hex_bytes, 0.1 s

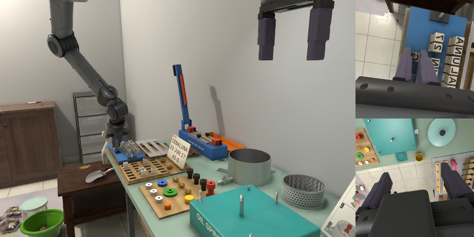R 190 -4 453, 0 100 0, 43 0 -90, 94. L -304 392 1161, -21 87 45, 91 0 42, 16. Base. Camera 455, 0 23 97, 100 2 0

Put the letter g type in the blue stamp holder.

8008008008008008000007F880180E800800800E4F800800800
